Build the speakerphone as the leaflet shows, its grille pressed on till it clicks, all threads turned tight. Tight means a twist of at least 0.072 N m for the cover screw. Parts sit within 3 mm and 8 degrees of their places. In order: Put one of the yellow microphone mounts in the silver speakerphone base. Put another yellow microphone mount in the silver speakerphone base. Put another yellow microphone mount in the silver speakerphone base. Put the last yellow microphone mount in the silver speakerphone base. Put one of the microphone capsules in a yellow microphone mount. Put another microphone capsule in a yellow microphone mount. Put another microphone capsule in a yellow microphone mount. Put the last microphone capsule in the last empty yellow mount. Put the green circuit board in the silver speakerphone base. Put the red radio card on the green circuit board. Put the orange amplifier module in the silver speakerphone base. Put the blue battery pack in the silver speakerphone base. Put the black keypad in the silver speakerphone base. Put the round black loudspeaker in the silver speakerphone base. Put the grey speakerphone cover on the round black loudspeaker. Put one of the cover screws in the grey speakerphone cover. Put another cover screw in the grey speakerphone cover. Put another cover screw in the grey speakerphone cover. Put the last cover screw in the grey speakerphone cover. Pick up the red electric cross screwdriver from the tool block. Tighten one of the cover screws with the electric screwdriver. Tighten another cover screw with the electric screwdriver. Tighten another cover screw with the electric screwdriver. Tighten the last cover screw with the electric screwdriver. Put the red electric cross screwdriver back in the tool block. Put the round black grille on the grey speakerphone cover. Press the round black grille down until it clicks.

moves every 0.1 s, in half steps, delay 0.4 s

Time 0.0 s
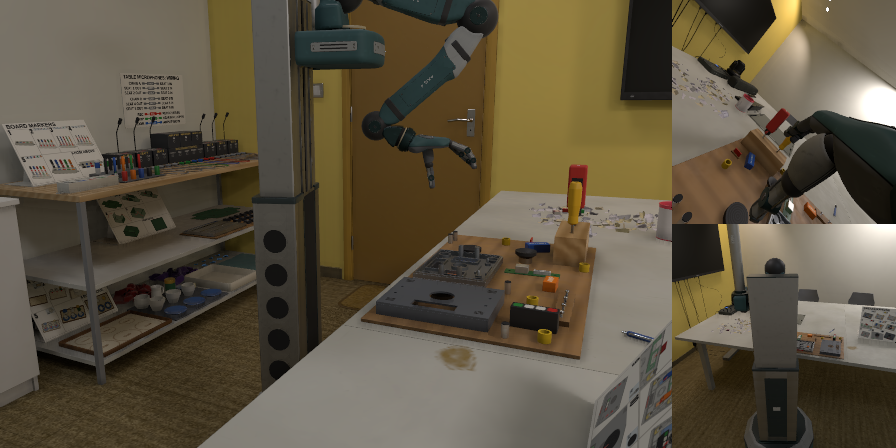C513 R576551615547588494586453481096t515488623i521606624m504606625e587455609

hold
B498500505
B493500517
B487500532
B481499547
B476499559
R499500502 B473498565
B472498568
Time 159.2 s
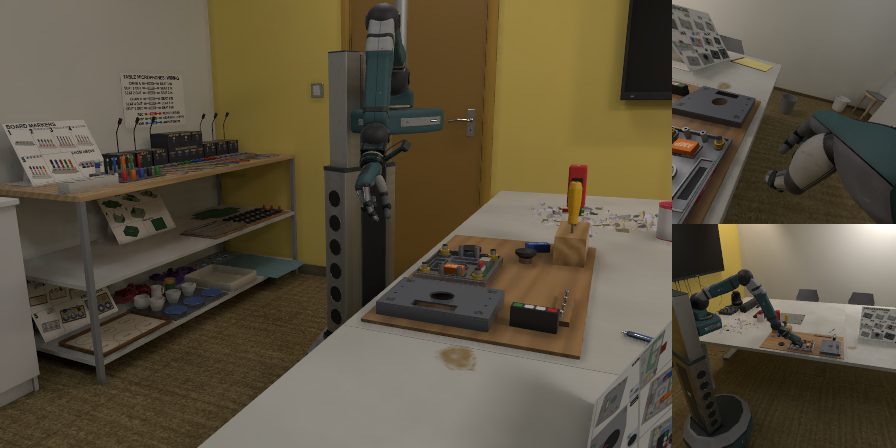C513 R525570584532589469432499426018t515524624i515570625m506543574e534448666

R478494518
R487496510500502500500
R495498503
hold
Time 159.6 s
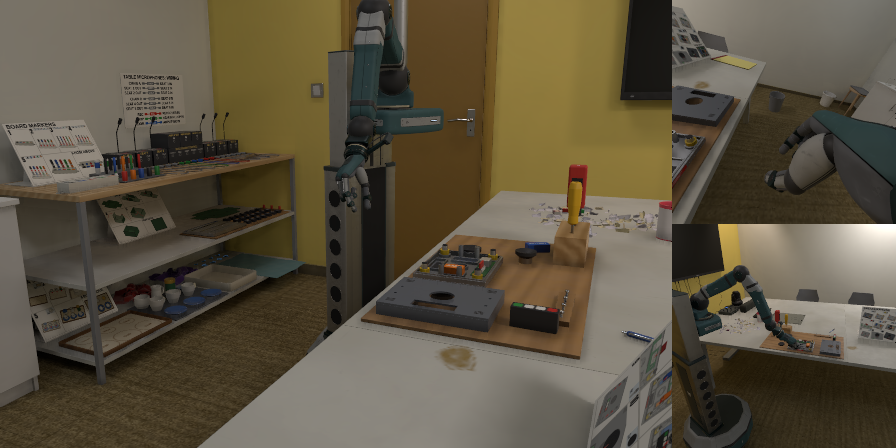C513 R513566593530589466427499432018t515524624i515570625m506543574e528442670

hold
hold
hold
B500500503
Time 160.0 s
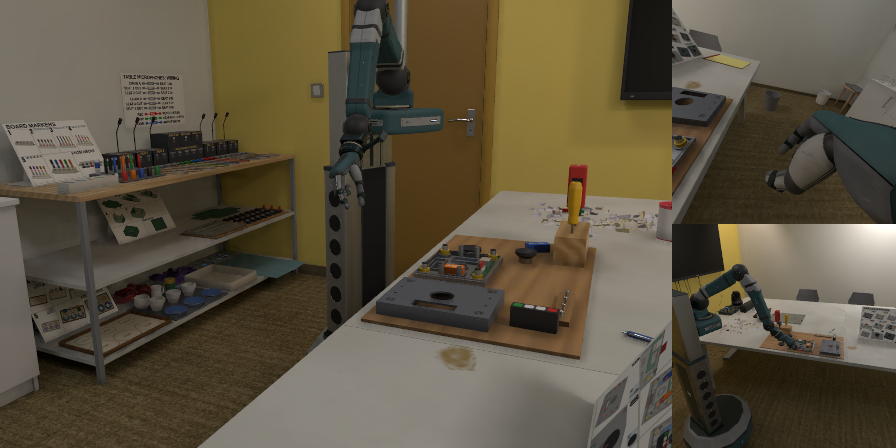C513 R510566596529589466425499434018t515524624i515570625m506543574e527441672

B500500507
B499500513
B498500519
B498500525
B498500530
B498500535
R502500501 B498500540
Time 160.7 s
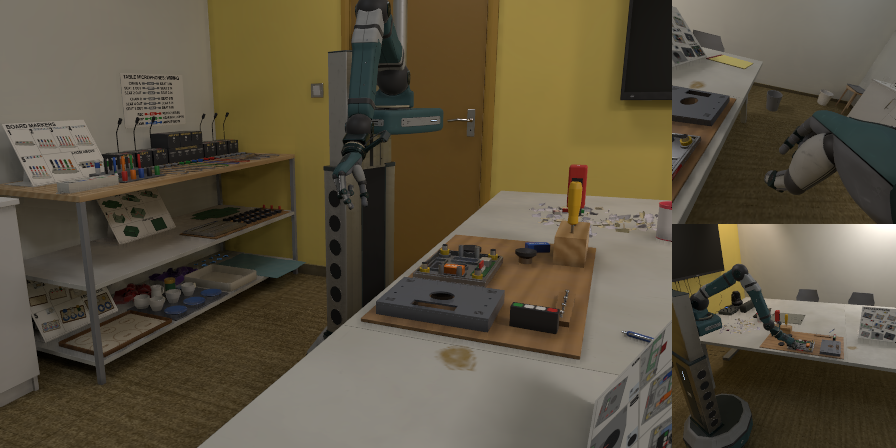C513 R513566596530589467426499433018t515524624i515570625m506543574e528441672

B497500545
B496500549
R500500500 B496500553
B496500558
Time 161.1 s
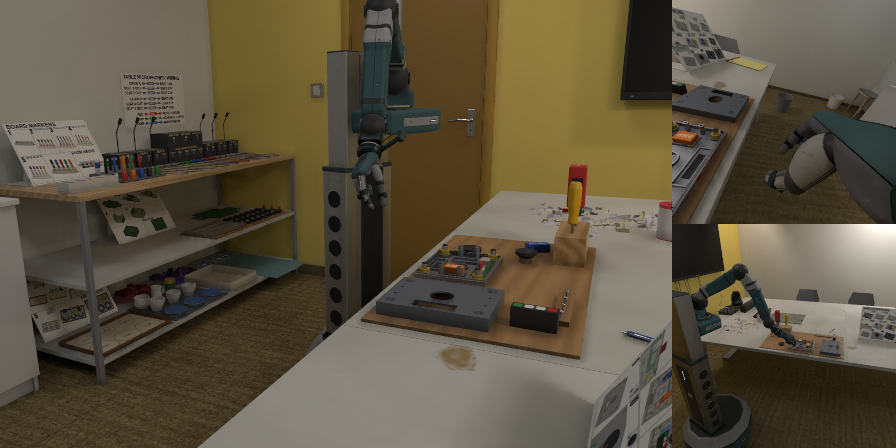C513 R527566595533589469433499426018t515524624i515570625m506543574e535441672

R503500500 B496500562
B496500565
B496500569
B495500572
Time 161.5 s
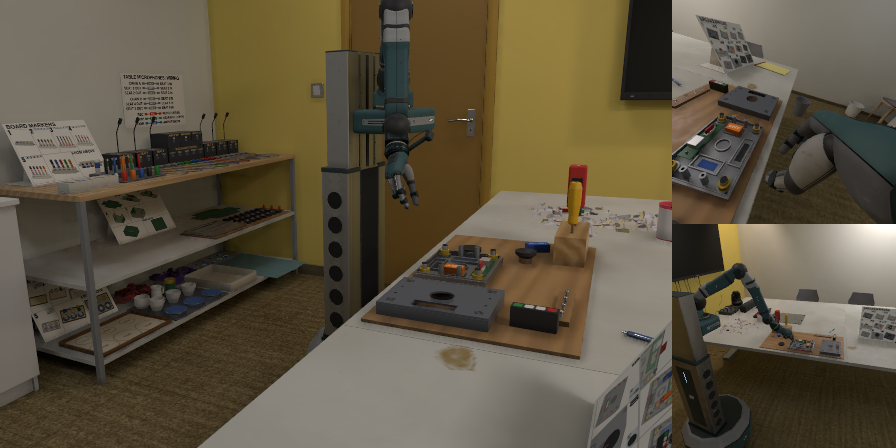C513 R549566596537589475444499417018t515524624i515570625m506543574e546441673

B495500574
B495500577
B494500579
B494500581
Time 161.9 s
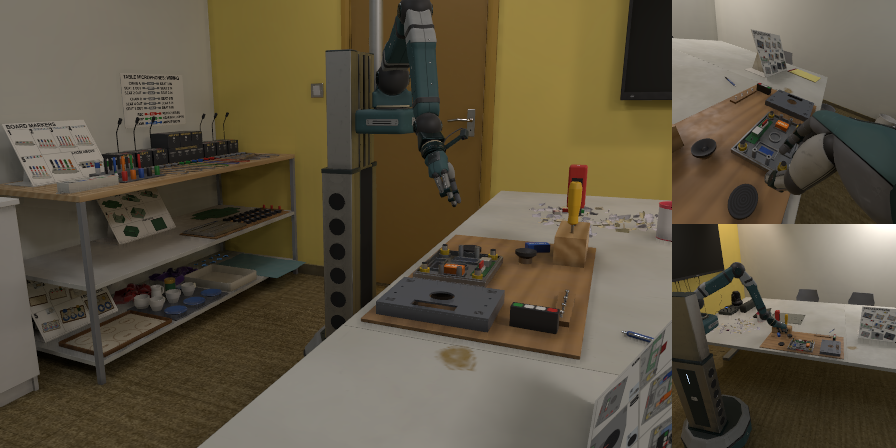C513 R579566602541589482462499408018t515524624i515570625m506543574e560441677

B494500583
B494499585
R502500501 B494499585
B495499585
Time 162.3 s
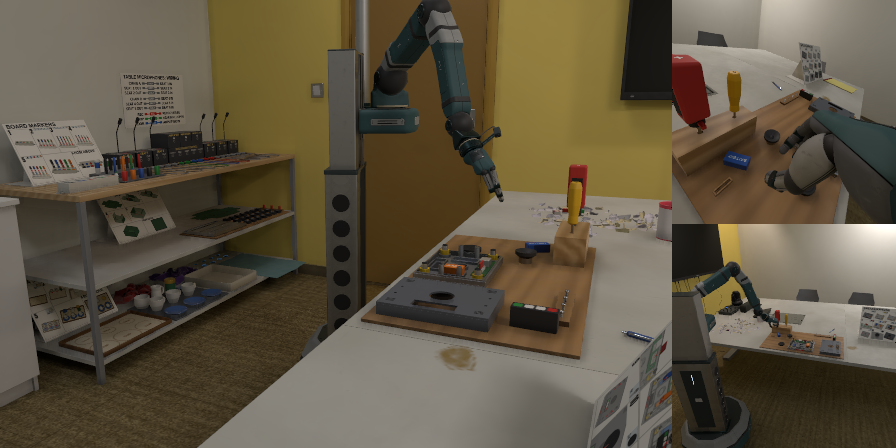C513 R612566617544589493485499401018t515524624i515570625m506543574e575441685

B495499584
B494499584
B494499584
B494499583
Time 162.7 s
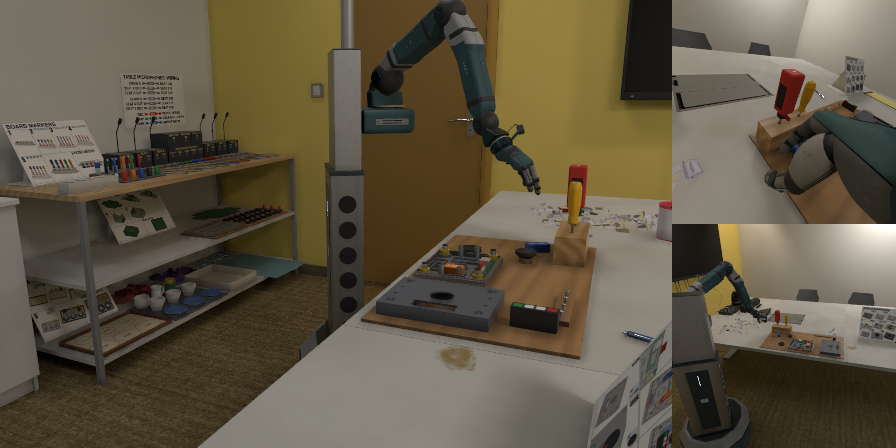C513 R642566642545589504511499401018t515524624i515570625m506543574e589441699

B494499581
B495499579
B495499576
B495499574
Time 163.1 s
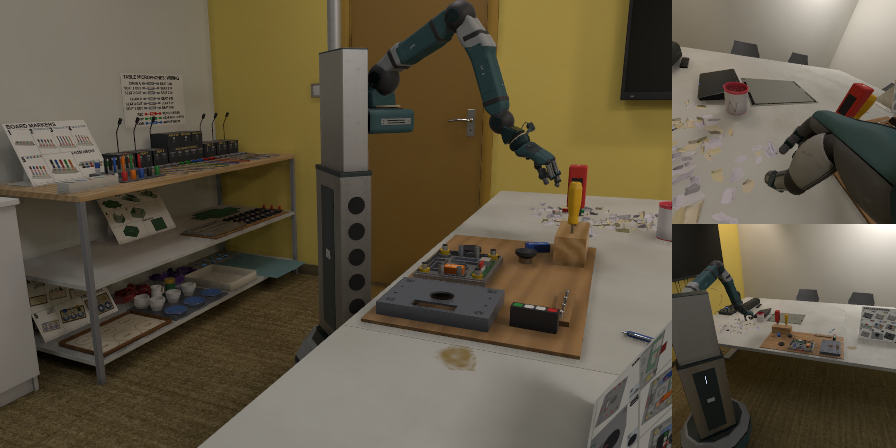C513 R665566674542589516536499407018t515524624i515570625m506543574e599441715

B495499572
B496499569
R500500500 B496499565
B496499561
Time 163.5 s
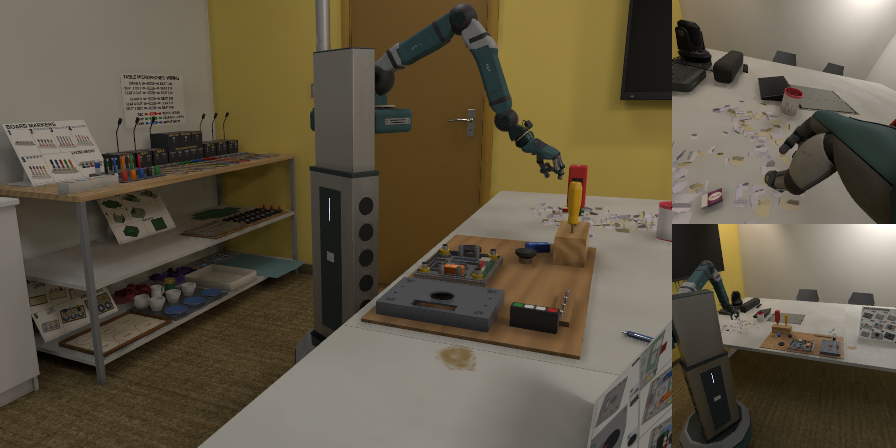C513 R678566708537589525557499418018t515524624i515570625m506543574e605441732

B496499557
B496500554
R500500500 B497500550
B498500545
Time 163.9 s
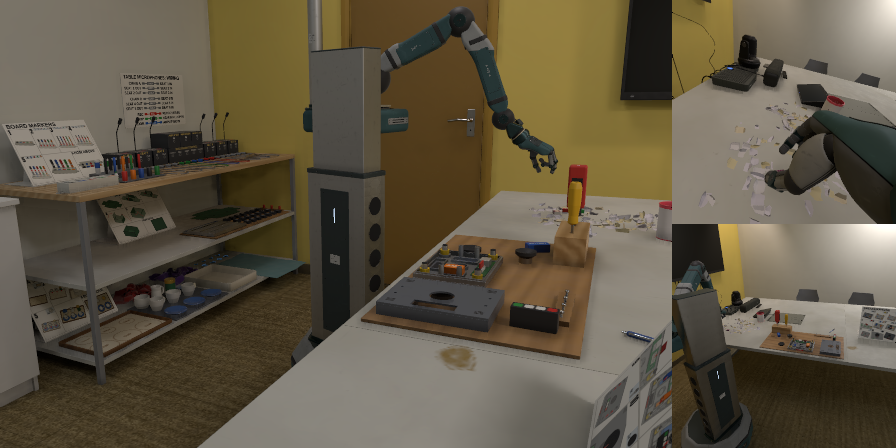C513 R683566740531589533574499432018t515524624i515570625m506543574e606441748

B498500540
B498500535
R501498498 B498500530
B498500524
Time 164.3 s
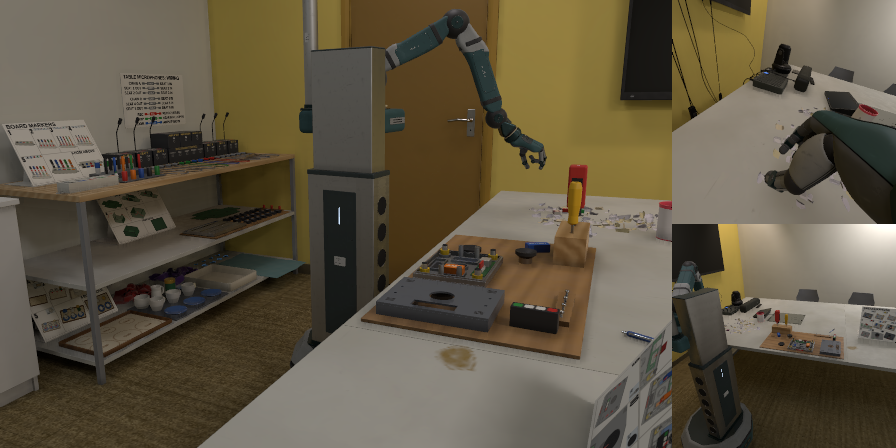C513 R682566765525589537584499446018t515524624i515570625m506543574e604441760

B499500519
B499500514
R500500500 B499500509
R500500497
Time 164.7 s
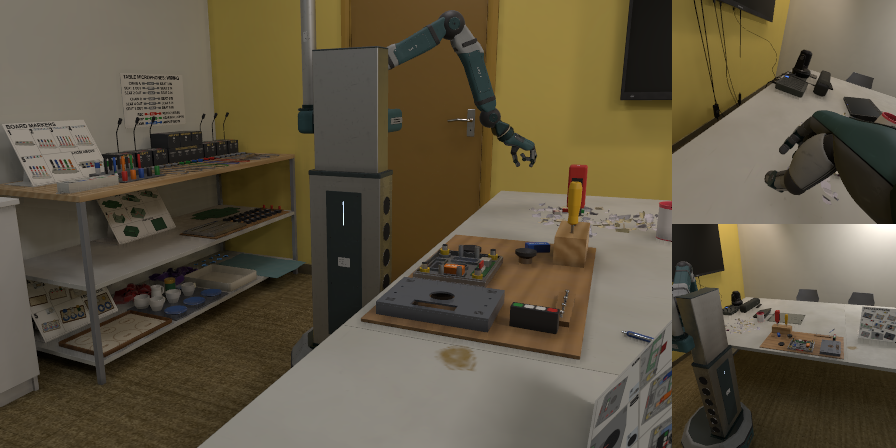C513 R679565781521589540589499455018t515524624i515570625m506543574e602441768

R500500497500500500500 B496500500
B489500499
B481500499
B473500498
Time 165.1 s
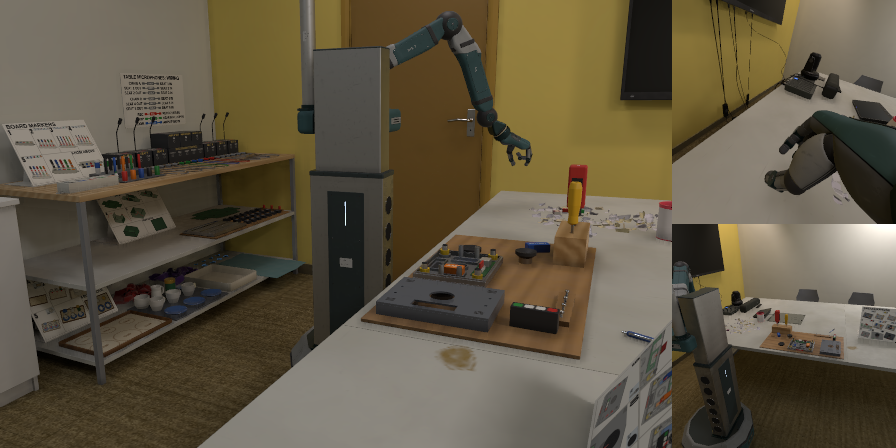C513 R677565788519589541591499459018t515524624i515570625m506543574e601441771

B466500497
R500500500 B459500497
B453500498
B448500498
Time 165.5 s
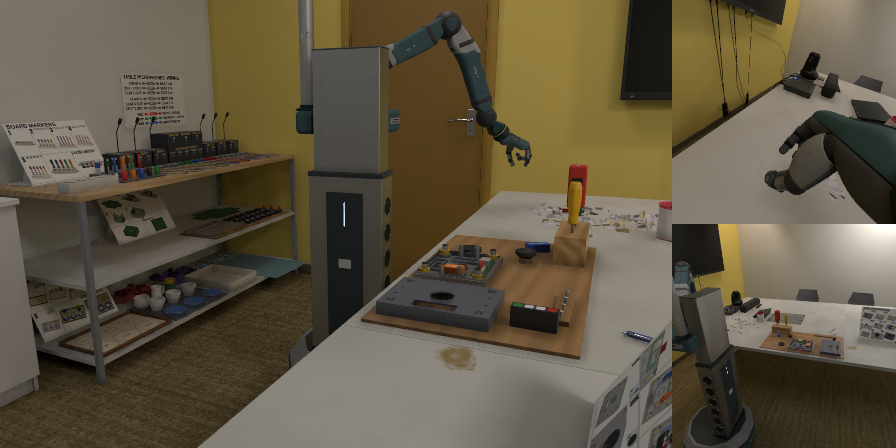C513 R675566784519590540591499459018t515524624i515570625m506543574e599441767

B443500498
B438500499
B435500499
B432500499
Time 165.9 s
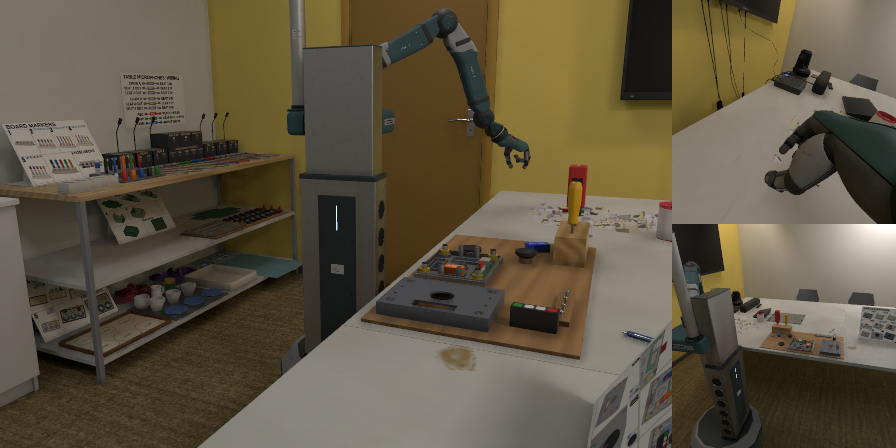C513 R668566767519590540591499459018t515524624i515570625m506543574e592441751

B431500499
B430500500
B430500500
B430500499
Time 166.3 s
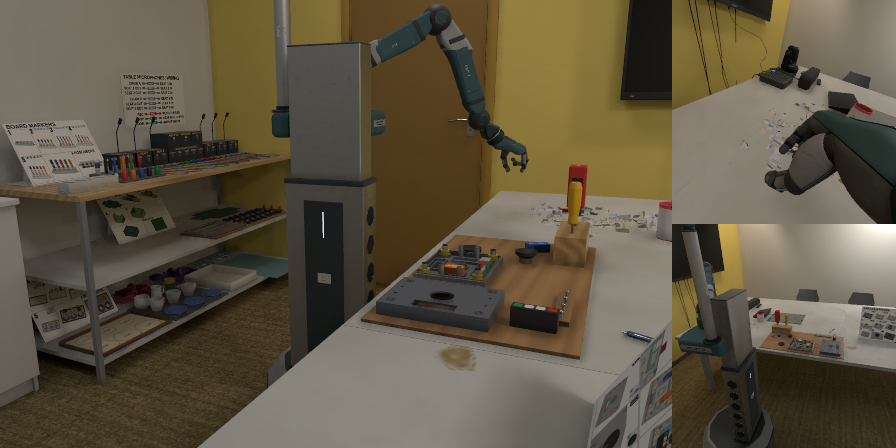C513 R658566742519590540591499459018t515524624i515570625m506543574e582441726

B432500499
B435500499
B438500500
B442500500
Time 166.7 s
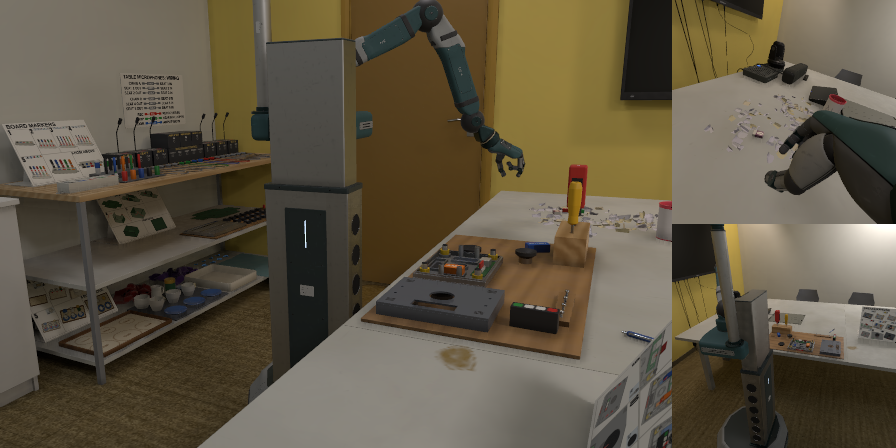C513 R645566714519589540591499459018t515524624i515570625m506543574e569441697

B447500499
B452500499
B458500500
B465500500
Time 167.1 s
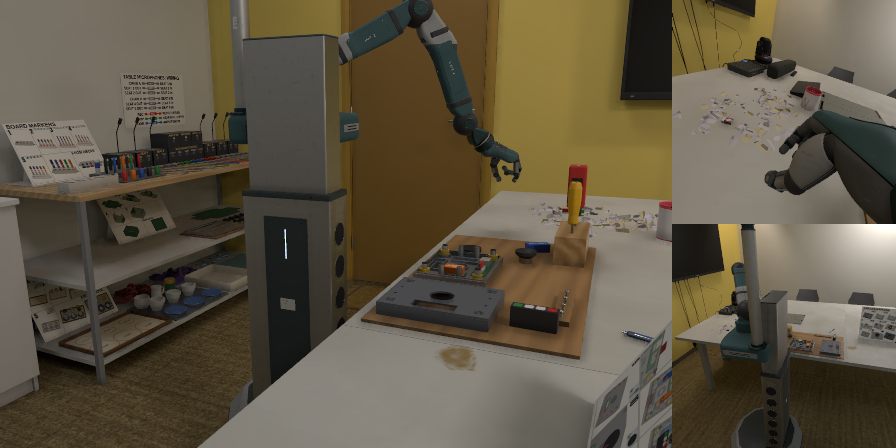C513 R634566687519589540591499459018t515524624i515570625m506543574e558441671

B472500500
B479500500
B487500500
B494500500
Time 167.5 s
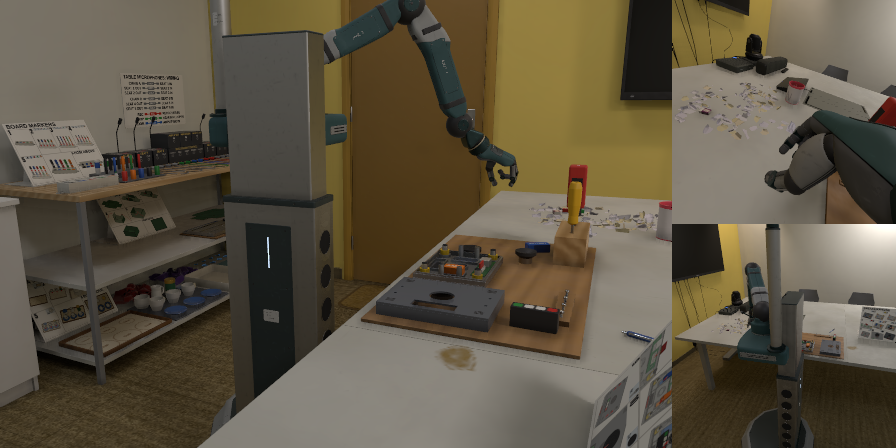C513 R625565667519589540591499458018t515524624i515570625m506543574e549441651

hold
hold
hold
hold
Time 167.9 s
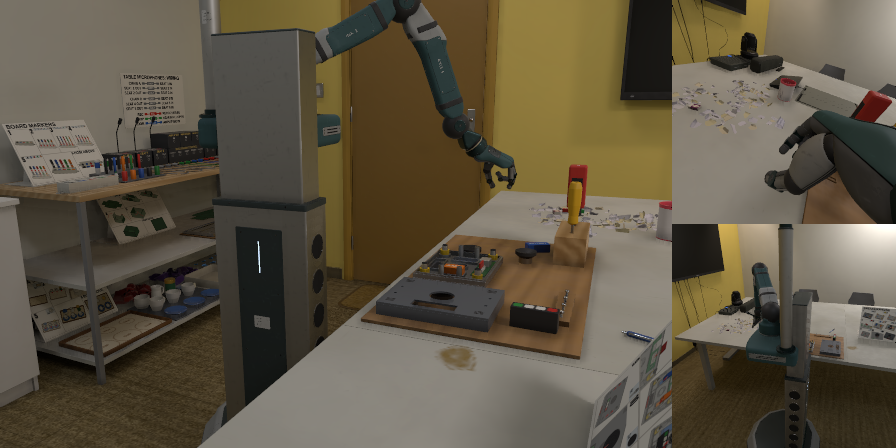C513 R621565657519589540591499458018t515524624i515570625m506543574e545441642

R503502487497498500500t500489500i500511500 B500500500
R506504469492496501500t500482500i500517500
R511508447485494503500t500484500
R513510429479492504500
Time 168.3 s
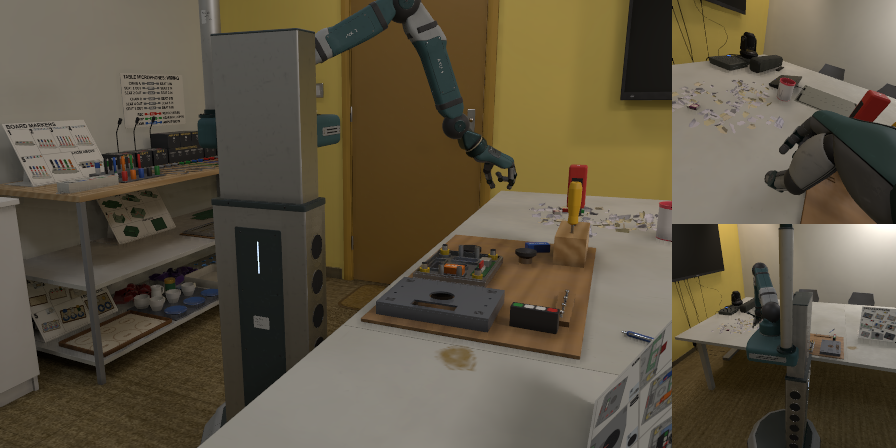C513 R621566657519589540591499458018t515524624i515570625m506543574e545441641

R516514416476490504500
R518514410475490506500
R518514407475490506500
R519514405477488507500
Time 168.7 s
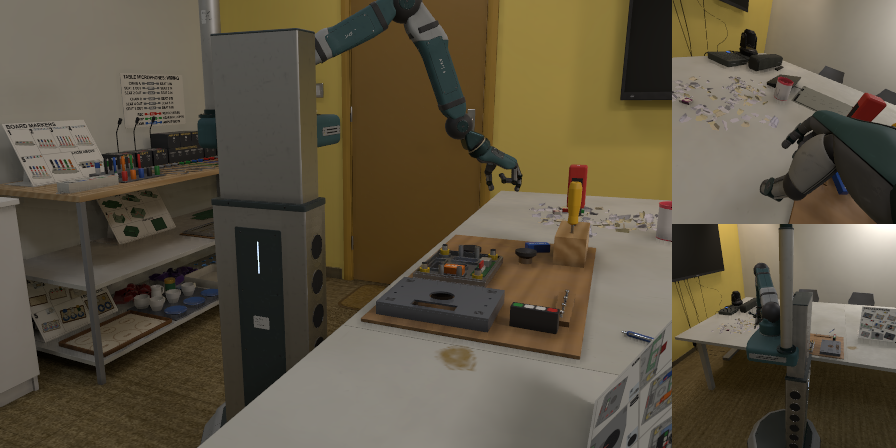C513 R622567651517592535592498461040t515509625i515585625m506543574e546442638

R518516407475488509500
R516516408477486507500
R513516419479488507500
R513516429484490508500
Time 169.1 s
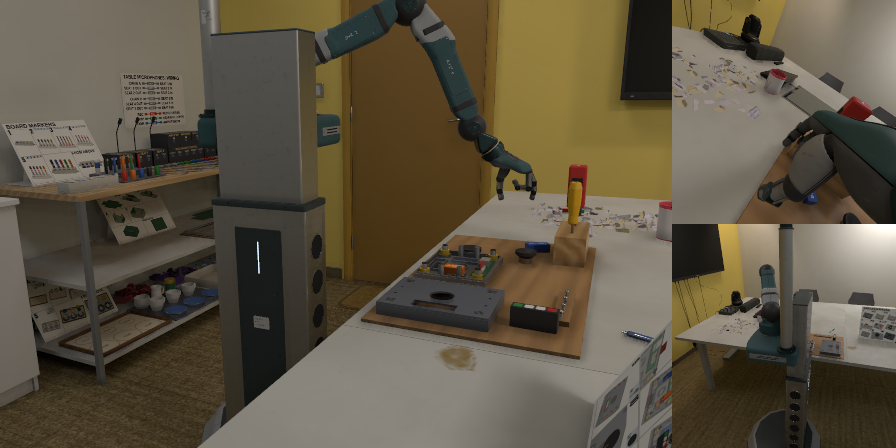C513 R626570631511598519595495469044t515506624i515587625m506543574e547445630

R509518443488492506500
R506518457490494503500
R504518472493496502500
R502516488
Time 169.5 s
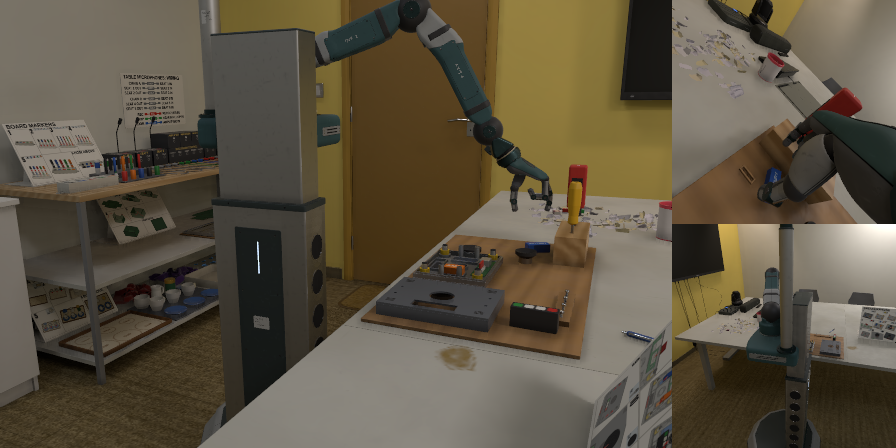C513 R629574612505600502598496479045t515506624i515587625m506543574e549450621

hold
hold
hold
hold
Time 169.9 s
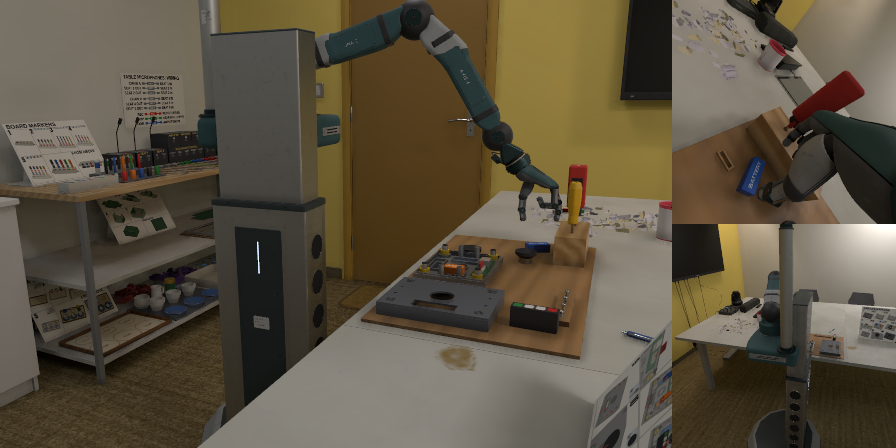C513 R631578602501600495599498484045t515506624i515587625m506543574e550455617

R500488500t500498500i500502500
R500474500497498500500
R499472502494492501500
R499478502492488501500
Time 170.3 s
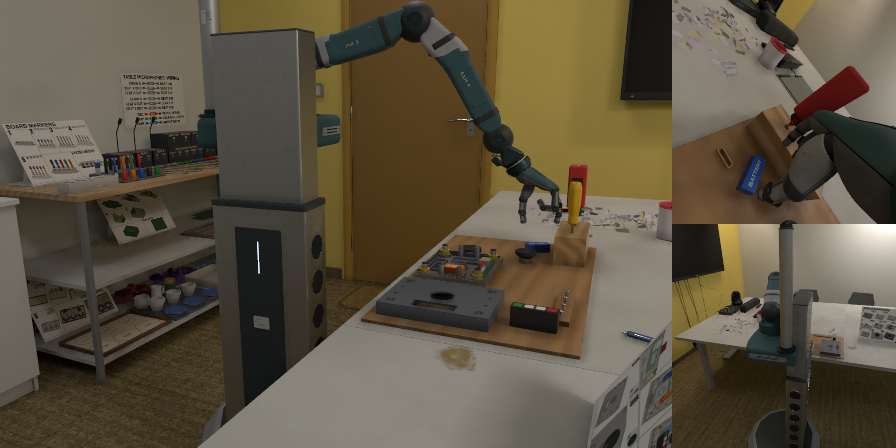C513 R631579601501600495599498484045t515506624i515587625m506543574e551456616

R500490503489486501500
R499506504489486501500
R499522502492488501500
R499530502494492501500
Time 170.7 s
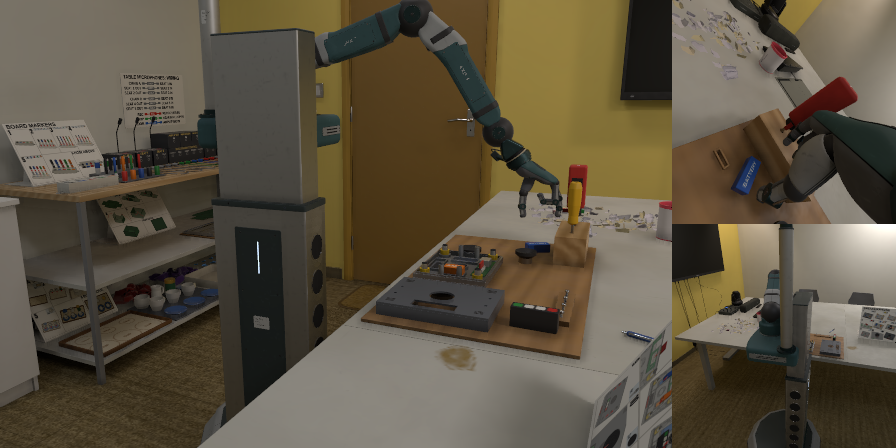C513 R631574601501600492599498488047t515504624i515589625m506543574e549452617

R499526502
R500518500
hold
R500502500
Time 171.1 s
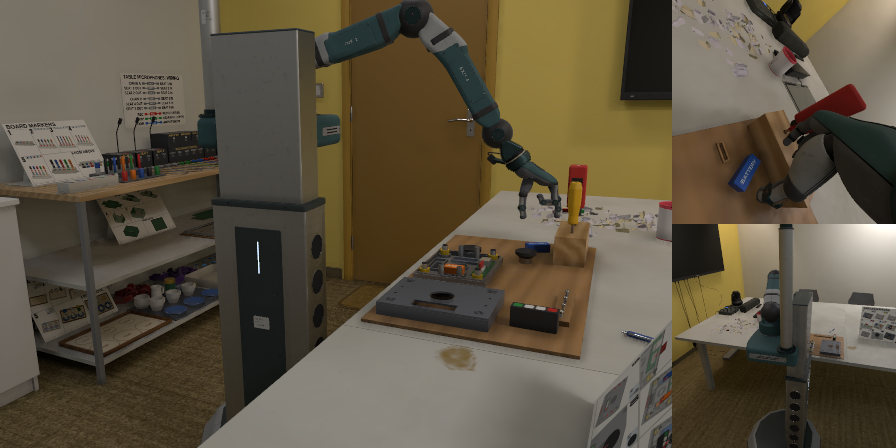C513 R631577601501599485600499498047t515504624i515589625m506543574e550453617

hold
hold
R500516500
R500532500499498502500
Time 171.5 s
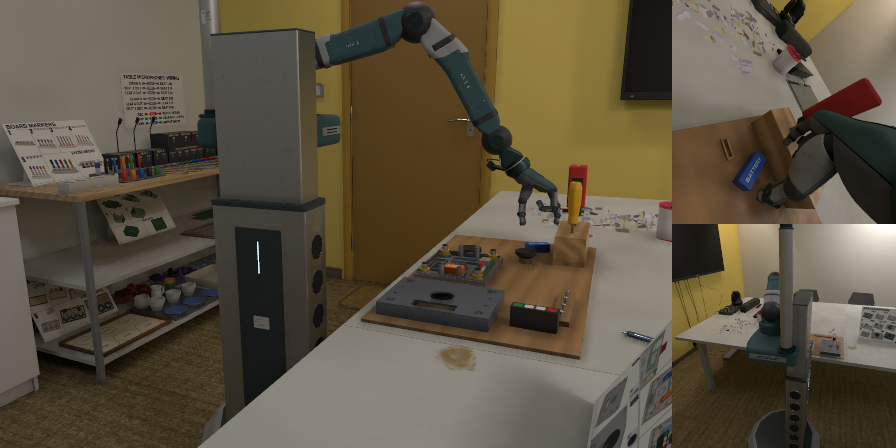C513 R631580602501599484600498499047t515504624i515589625m506543574e551456617

R499544502497496500500
R500548503
R499546502498498499500
R500538500
R500526500
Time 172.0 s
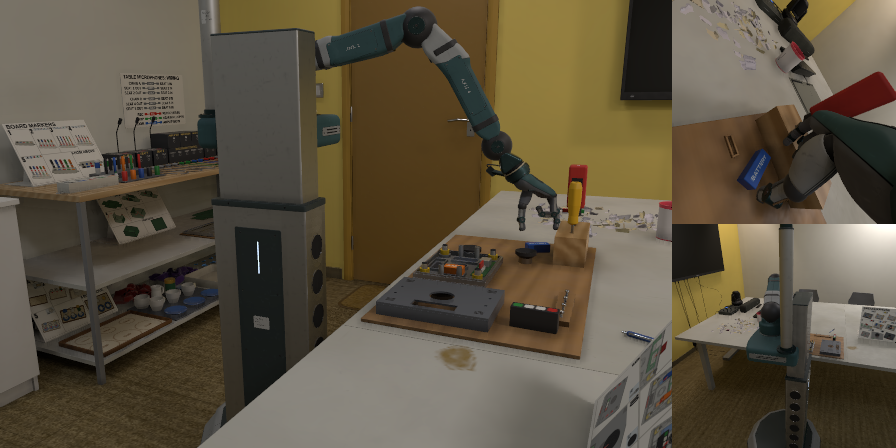C513 R631584602501599484600499500047t515504624i515589625m506543574e552459617

R500516500
hold
hold
hold
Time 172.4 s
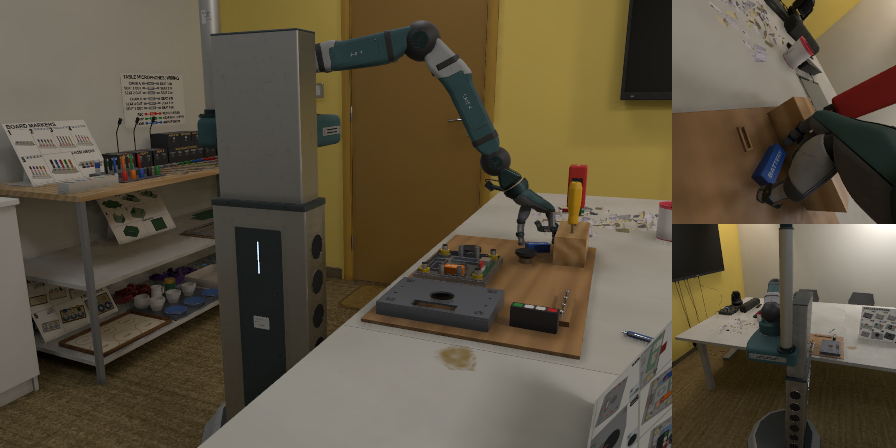C513 R631594602502598483600499501047t515504624i515589625m506543574e554467617

Rt500504500i500495500
hold
Rt500504500i500495500
Rt499504500i500495500
Rt499504500i500495500
Rt500504500i500495500
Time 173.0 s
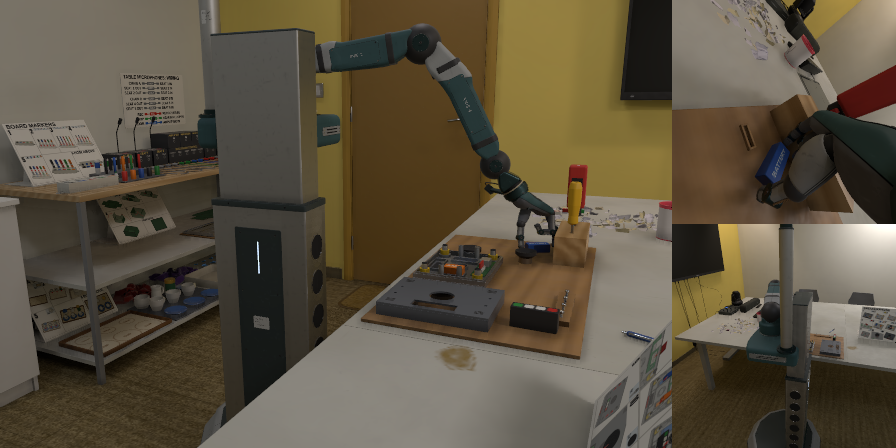C513 R631595602502598483600498501046t515504624i515588625m506543574e555469617

Rt500504500i500499500
Rt500502500i500496500
Rt501510499i501489499m500500498
Rt501517498i502481497m500500497
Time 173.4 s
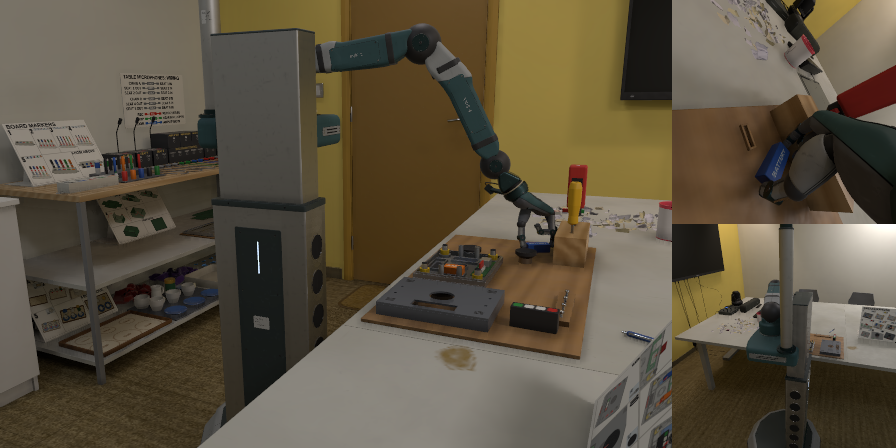C513 R631595602502598483600498501037t515510624i515581625m506543574e555469617

Rt501519498i502480497m500500497
R494488498t501521497i502479496m500500497
R485474496500502500500m500500497
R463466489500504500500m500500497
R440464483500506500500m500500497
R423466478500508500500
R417470475499508502500m500500497
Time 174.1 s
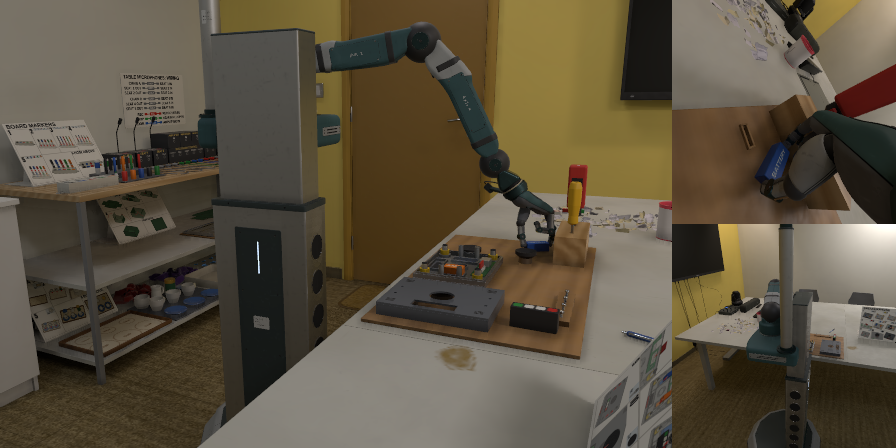C513 R630593601502598483600498501034t515512624i515579625m506544570e554468617

R423474475500508503500
R432478477500508503500m500500497
R444482481500506500500
R456486485500506500500
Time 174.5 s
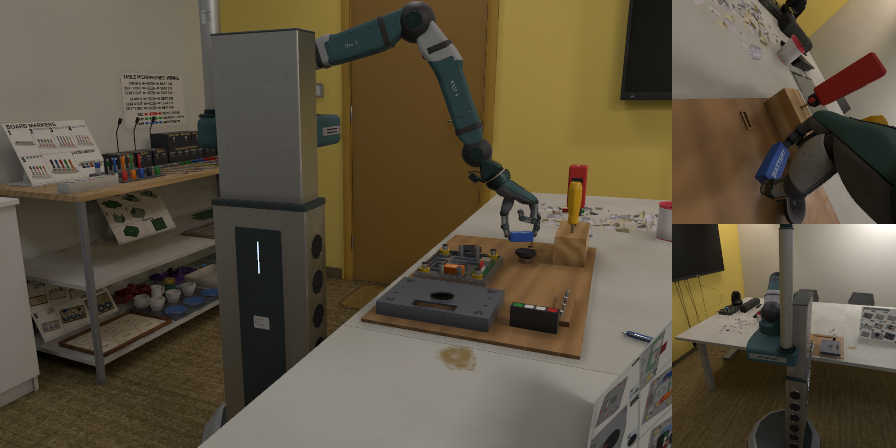C513 R616586598502598483600498496034t515512624i515579625m506544567e550456614

R469490488m500501499
R481494492
R491498495500502500500
R497500498
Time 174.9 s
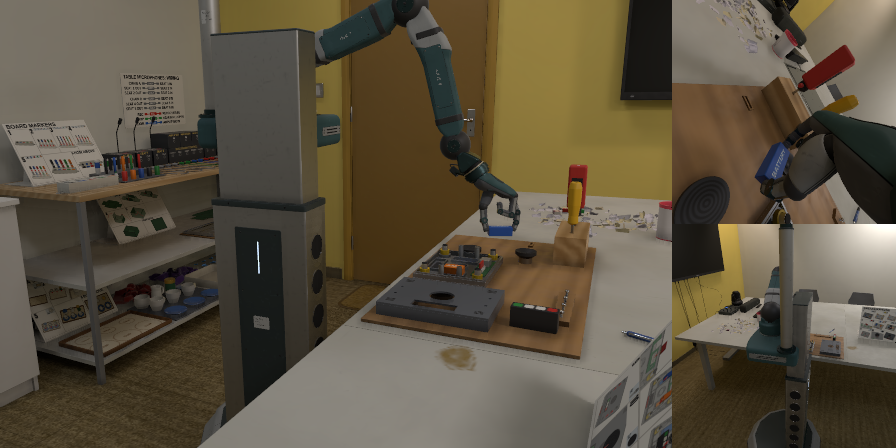C513 R602581594501598483600498491034t515512624i515579625m506544564e545447611

hold
hold
B504500496
B517500486
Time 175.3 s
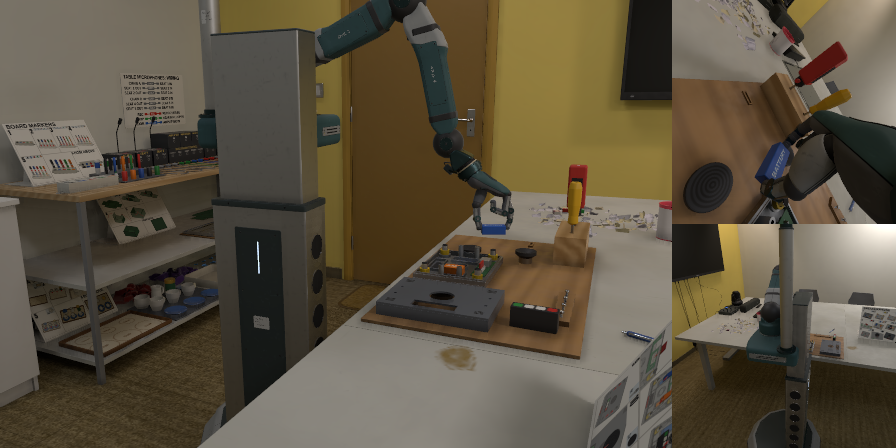C513 R599580592500598483599498489035t515512624i515579625m506545563e543445610

B532499474
R502500504499500502500 B540499468
B538499470
B526499479
hold
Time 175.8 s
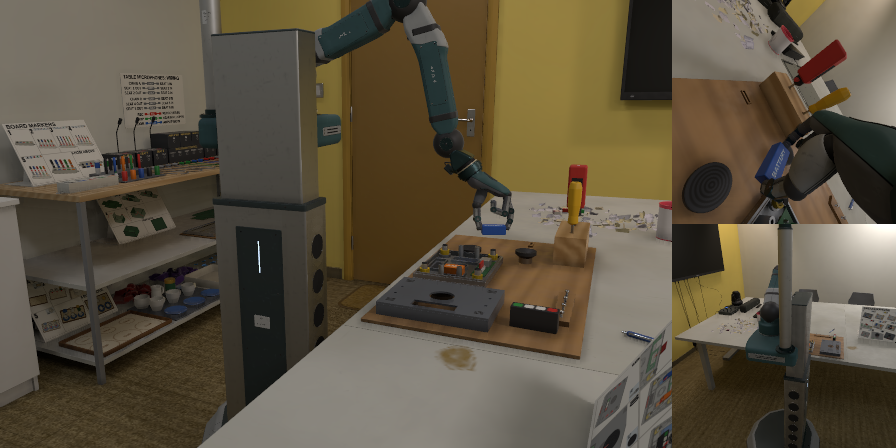C513 R599580592500599483599498487035t515512624i515579625m506545563e545445611

R498498499
hold
hold
hold
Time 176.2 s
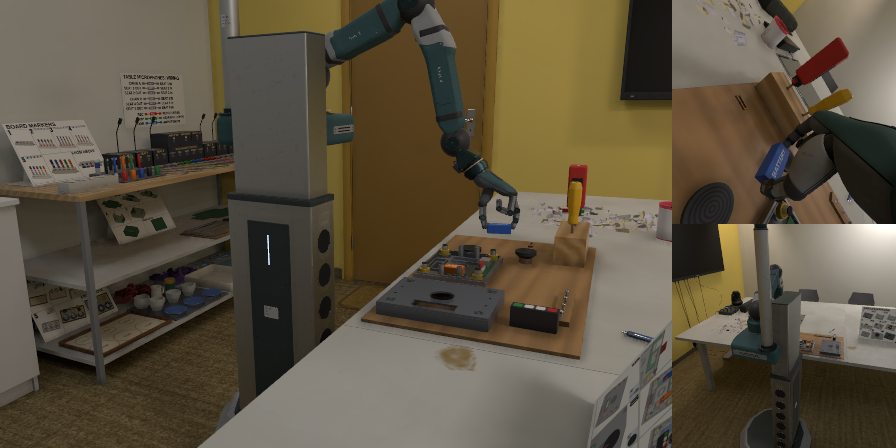C513 R603580595498598483598499478035t515512624i515579625m506545563e550445618

hold
R489490491500502500500
R476482481500506500500
R456482465500512500500
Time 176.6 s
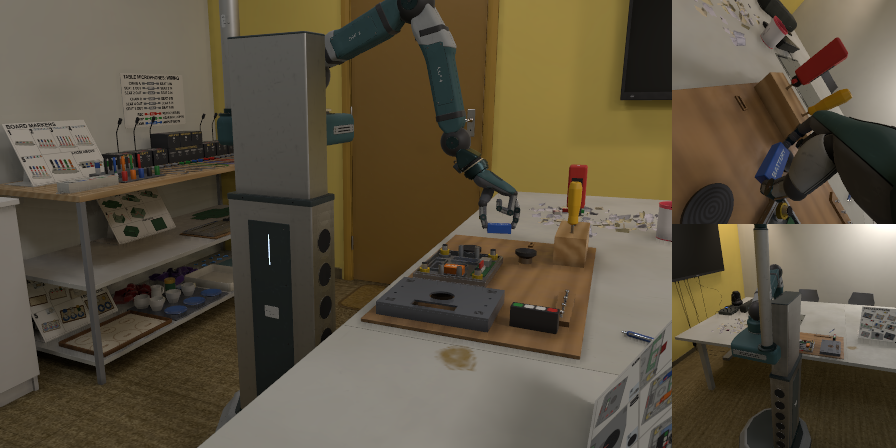C513 R603580595498598483598498479035t515512624i515579625m506545563e550445618

R439488449500516500500
R426498439500520500500
R424508438498522499500
R432524444500518500500
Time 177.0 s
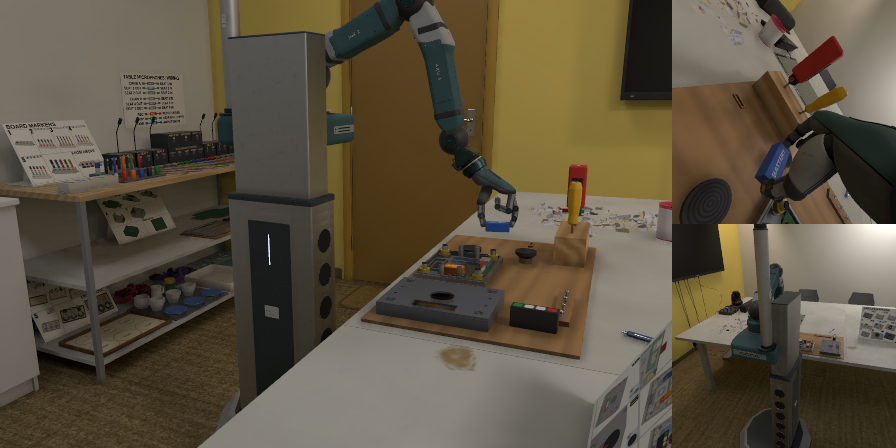C513 R601578593497598483597498477035t515512624i515579625m506545563e549443617

R446538455499514502500
R465544470500510500500
R481544482
R491534493
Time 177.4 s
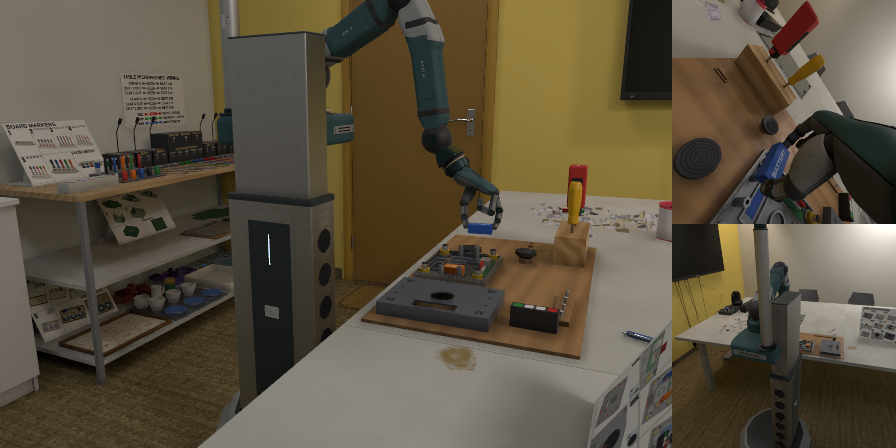C513 R586578581496599483593497463035t515512624i515579625m506545563e542441609

R497522498500500500500
R498512499
hold
hold
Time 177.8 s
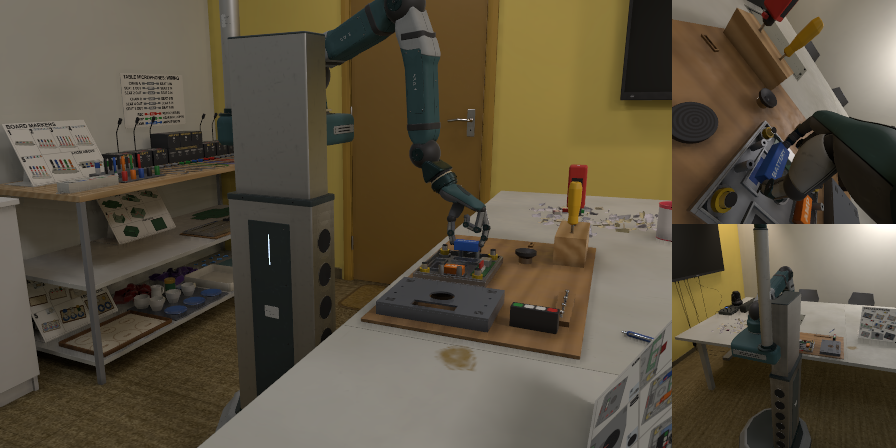C513 R578587575494599484590498456035t515512624i515579625m506545563e542448602

hold
hold
R500500500497498500500
R500502500
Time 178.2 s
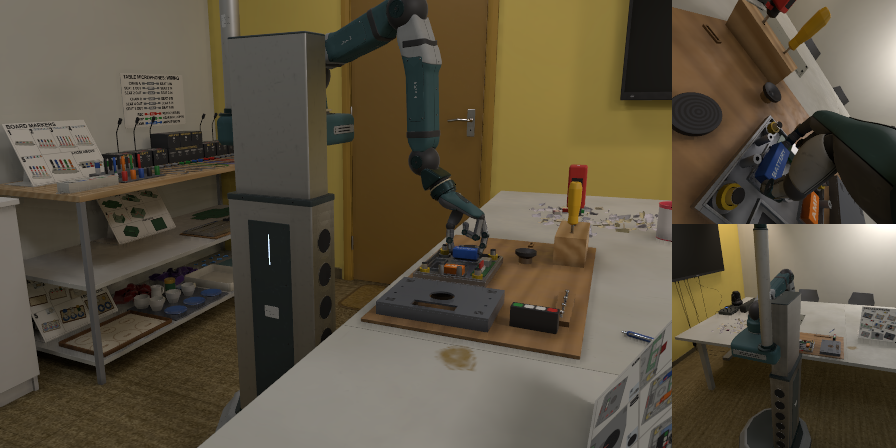C513 R577590574494598484589498455035t515512624i515579625m506545563e543451601

R500504500
R500506500
R500508500
R500510500
R500510500
R500506500
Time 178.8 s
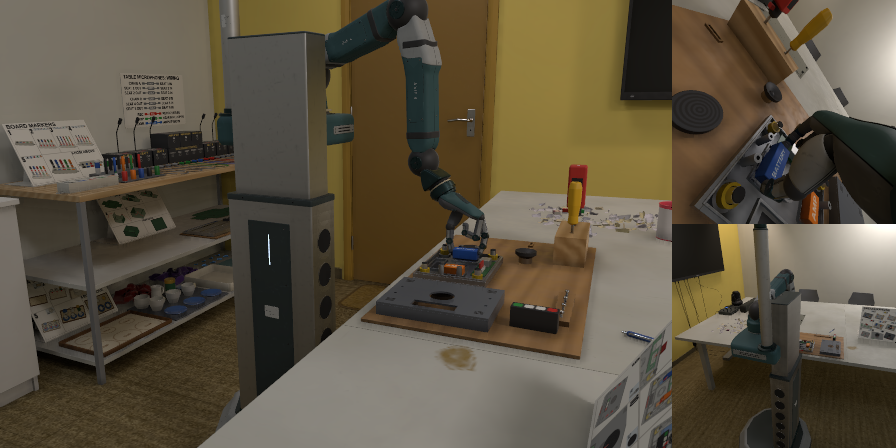C513 R578591574494598483590498456035t515512624i515579625m506545563e543452600

hold
hold
Rt501516498i502484498
Rt500505500i500495500
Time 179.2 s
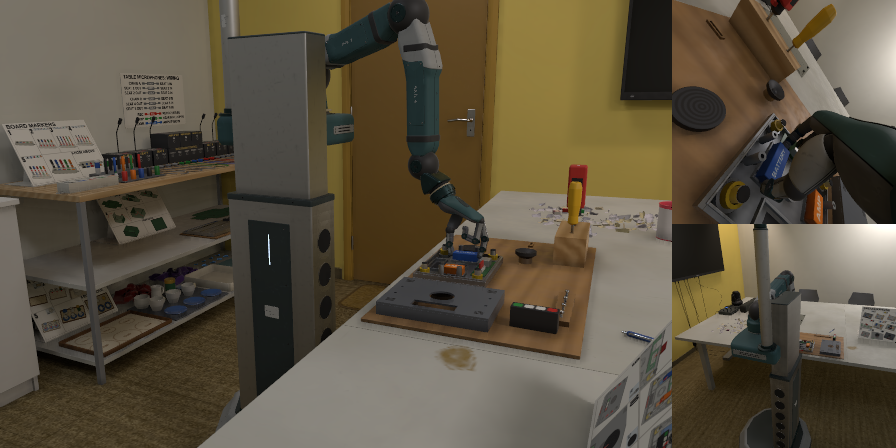C513 R577593574494598483590498456035t515512624i515579625m506545563e544454600

Rt500499500i500501500
Rt500497500i500503500
Rt500495500i500505500
Rt500495500i500506500m500499505
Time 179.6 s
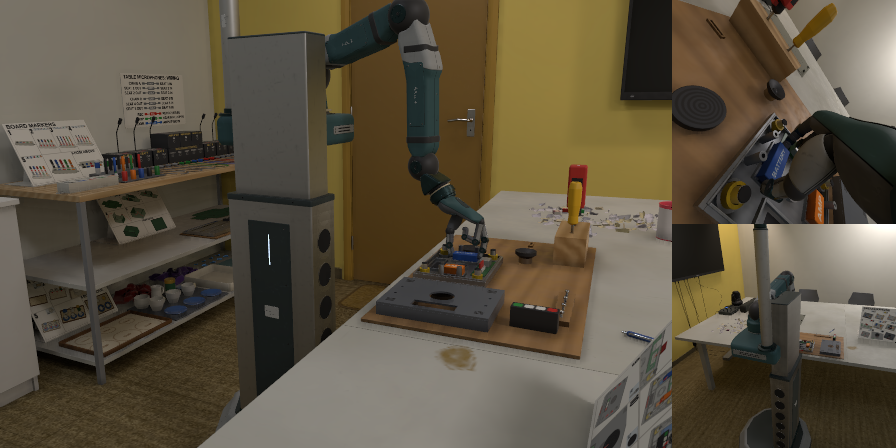C513 R577593574494598483590497456035t515512624i515579625m506545563e544454600

Rt500498500m500498507
Ri500502500m500498507
R500498500t500501500m500500506
R502486501m500501505
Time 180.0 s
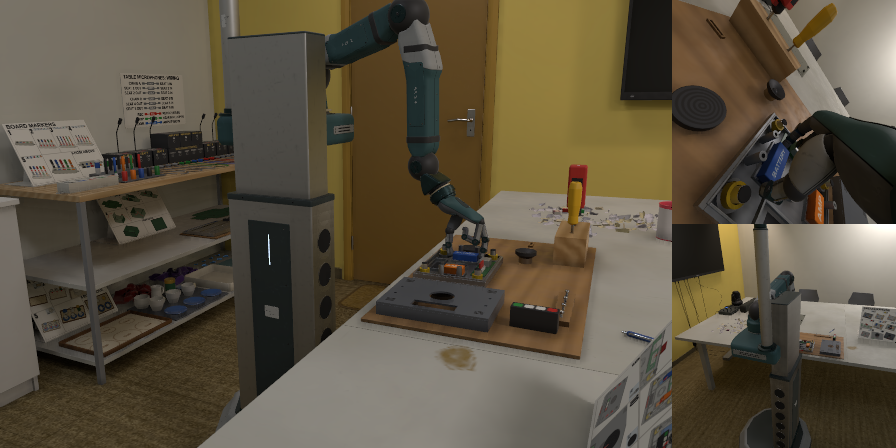C513 R577593574494598483590498456041t515508624i515583626m506544563e544454600

R503470502500498500500
R518454512500494500500
R535442523500490500500
R551436533500488500500
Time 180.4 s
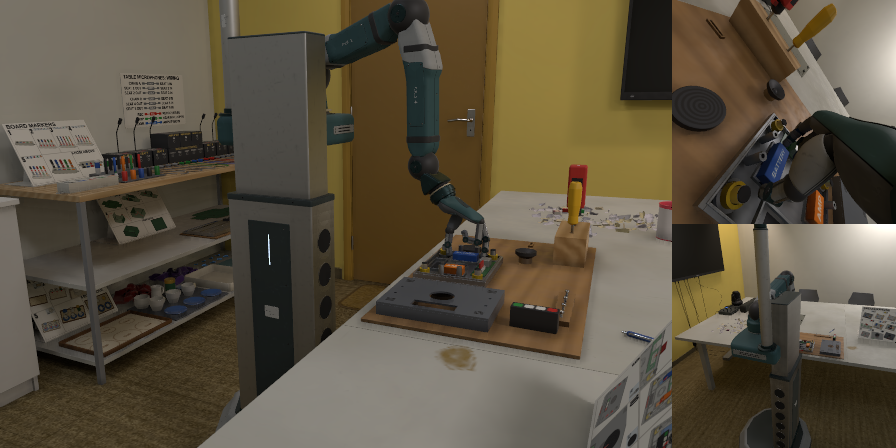C513 R577593574494598483590498456043t515507624i515587625m506543572e544454600

R560438537500486500500
R558444536500486500500
R552450534500488500500
R542460528500490500500
